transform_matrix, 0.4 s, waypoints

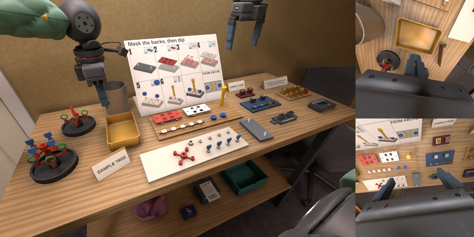R 574 -546 266, 0 0 -100, 0 -100 0, 110. L 624 -60 143, 0 0 -100, -100 8 0, 5. Camera 136 -46 391, 71 -39 -58, -48 -88 0
right matrix: 1.000 0.000 -0.002 0.574 0.000 -1.000 0.002 -0.546 -0.002 -0.002 -1.000 0.266; gripper: 0.110
left matrix: -0.084 -0.996 -0.003 0.624 -0.996 0.084 -0.004 -0.060 0.004 0.003 -1.000 0.143; gripper: 0.005

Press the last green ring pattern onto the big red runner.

right matrix: 1.000 0.000 -0.003 0.574 0.000 -1.000 0.002 -0.546 -0.003 -0.002 -1.000 0.266
left matrix: -0.083 -0.997 -0.001 0.747 -0.997 0.083 0.000 0.027 0.000 0.001 -1.000 0.135; gripper: 0.000
